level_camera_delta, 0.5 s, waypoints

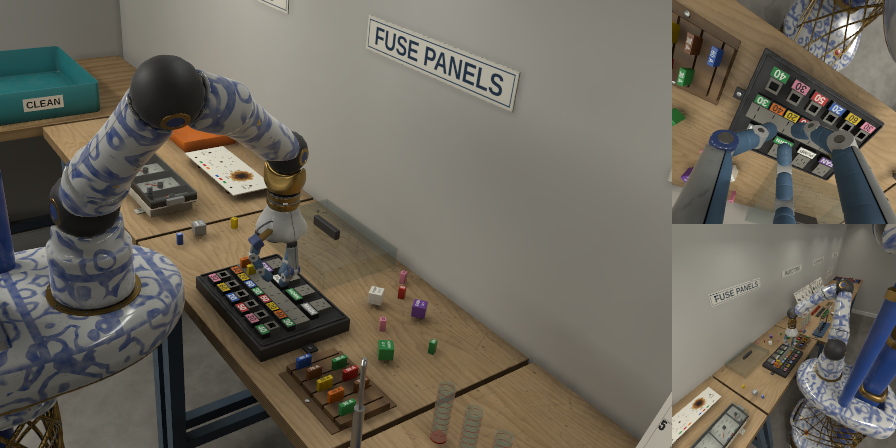R -58 747 1169, -3 100 1, -56 -2 83, 20, tips 0 -18 146, 15 9 146, -15 9 147. Base. Camera 874, 3 48 88, 100 -7 0

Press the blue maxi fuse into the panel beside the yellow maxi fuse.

R547528392498500498501t500500500i501500500m499500500 B500500500
